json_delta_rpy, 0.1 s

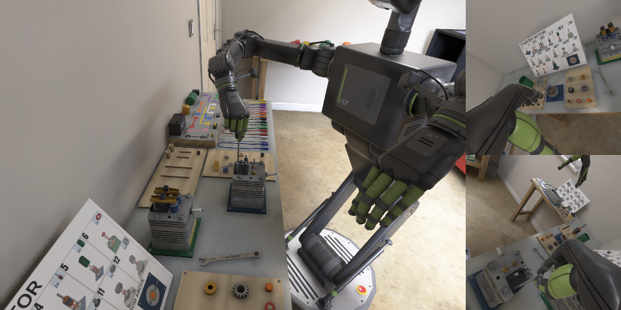R 448 -108 234, 3 9 -100, 4 100 9, 0, tips 16 38 124, 17 54 125, 7 45 62, -10 42 56, -22 42 51. L 405 344 339, 0 0 -100, -100 0 0, 96, tips 15 12 123, 21 -106 124, 4 -106 125, -13 -107 122, -28 -104 102. Base. Camera 780 530 652, -36 -74 -56, -90 43 2

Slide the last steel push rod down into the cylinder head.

{"right": {"position": {"x": 0.9, "y": -0.3, "z": -2.9}}}
